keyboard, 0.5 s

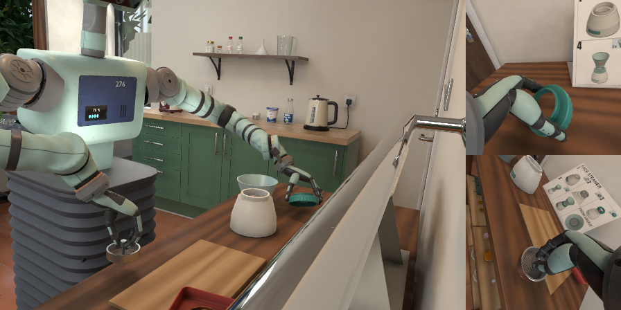R -202 345 677, 0 100 0, 100 0 9, 6, tips 13 30 105, 18 49 106, 3 48 105. L 236 360 1043, 1 79 -62, -100 0 -2, 81, tips 12 11 103, 18 -89 104, 3 -86 106. Base. Camera 417, 1 22 98, 100 -6 0

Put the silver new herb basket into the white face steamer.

R> d33 r60 w26 e1 x6 L> x9
